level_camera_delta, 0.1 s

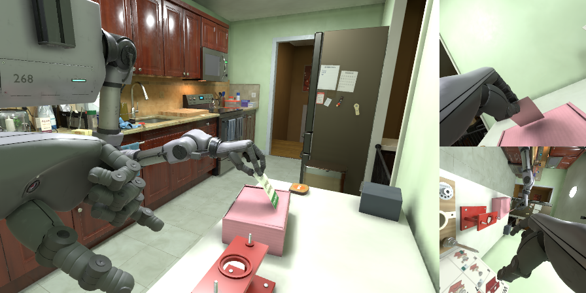R -71 139 194, 85 53 -5, 6 0 100, 52, tips 15 1 125, 25 91 126, 5 43 74, -11 40 66, -27 38 59. L 116 233 647, 64 71 -29, -70 70 15, 0, tips 14 -36 124, 20 -47 124, 5 -50 123, -12 -42 57, -28 -39 52. Base. Camera 404, 0 24 97, 100 -2 0

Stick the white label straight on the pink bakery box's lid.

R500500500500500500501t500500500i500501500m500500501r500500500l500500500 L500500500500500499500t501493498i500500500m500503498r500500500l500501501
